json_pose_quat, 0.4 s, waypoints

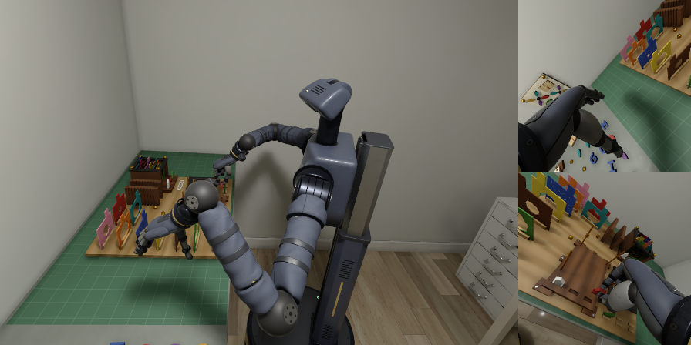R 465 -112 132, 1 0 -100, 97 26 1, 0, tips 15 36 124, 16 54 126, 7 45 63, -10 42 56, -22 42 51. L 407 455 246, 0 0 -100, -100 0 0, 96, tips 15 12 123, 21 -106 124, 4 -106 125, -13 -107 122, -28 -104 102. Base. Camera 85 956 784, 17 -87 -46, -97 -23 7
{"right": {"position": [0.465, -0.112, 0.132], "rotation": [0.005, 0.609, 0.793, 0.004], "gripper": 0.000, "thumb": [0.015, 0.036, 0.124], "index": [0.016, 0.054, 0.126], "middle": [0.007, 0.045, 0.063], "ring": [-0.010, 0.042, 0.056], "little": [-0.022, 0.042, 0.051]}, "left": {"position": [0.407, 0.455, 0.246], "rotation": [0.000, -0.707, 0.707, 0.000], "gripper": 0.096, "thumb": [0.015, 0.012, 0.123], "index": [0.021, -0.106, 0.124], "middle": [0.004, -0.106, 0.125], "ring": [-0.013, -0.107, 0.122], "little": [-0.028, -0.104, 0.102]}, "base": [0.000, 0.000, 0.000]}

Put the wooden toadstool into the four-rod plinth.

{"right": {"position": [0.456, -0.077, 0.083], "rotation": [0.004, 0.609, 0.793, 0.003], "thumb": [0.016, 0.049, 0.120], "index": [0.018, 0.040, 0.120], "little": [-0.021, 0.041, 0.051]}}
